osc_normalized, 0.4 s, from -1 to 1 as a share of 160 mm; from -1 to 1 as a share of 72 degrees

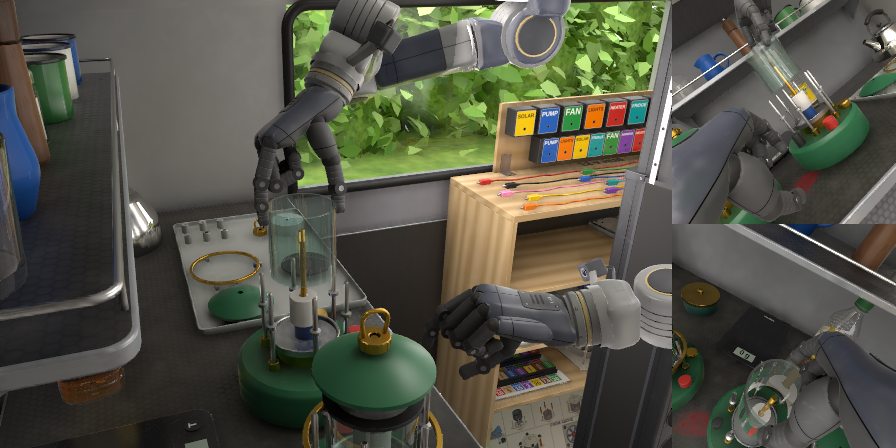R 581 -45 250, 3 29 -96, 99 -12 0, 51, tips 15 2 125, 15 92 126, 6 45 63, -10 43 56, -22 42 51. L 459 88 88, 52 -37 -77, -63 44 -64, 29, tips 15 -16 124, 15 -77 125, 6 -44 74, -10 -40 66, -21 -39 59. Base. Camera 858 524 503, -45 -80 -40, -87 50 0

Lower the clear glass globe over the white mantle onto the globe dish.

[0.001, -0.008, -0.004, 0.000, 0.000, 0.000, 0.26, 0.000, 0.000, 0.000, 0.000, 0.000, 0.000, 0.000, 0.000, 0.000, 0.000, 0.000, 0.000, 0.000, 0.000, 0.000, 0.000, 0.000, 0.000, 0.000, 0.000, 0.000, 0.40, 0.000, 0.000, 0.000, 0.000, 0.000, 0.000, 0.000, 0.000, 0.000, 0.000, 0.000, 0.000, 0.000, 0.000, 0.000, 0.000, 0.000, 0.000]
